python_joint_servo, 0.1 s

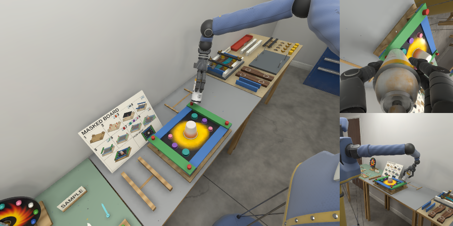R joints 106 65 -124 89 -66 38 -5, 709 -504 1093, -13 50 -86, -47 73 50, 58, tips 0 -42 177, 15 39 178, -15 38 178. Torso joints 889. Base. Camera 375 257 1773, 41 -53 -74, -83 -55 -7
arm.servo_j([1.852, 1.130, -2.156, 1.545, -1.144, 0.657, -0.094])
arm.gripper.move(0.058)
arm.move_thumb(0.000, -0.042, 0.177)
arm.move_index(0.015, 0.039, 0.178)
arm.move_middle(-0.015, 0.038, 0.178)
torso.move(0.889)
base.move(0.000, 0.000, 0.000)

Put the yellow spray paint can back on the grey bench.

arm.servo_j([1.854, 1.127, -2.153, 1.520, -1.176, 0.593, -0.272])
arm.gripper.move(0.043)
arm.move_thumb(0.000, -0.030, 0.174)
arm.move_index(0.015, 0.031, 0.176)
arm.move_middle(-0.015, 0.030, 0.176)
torso.move(0.892)
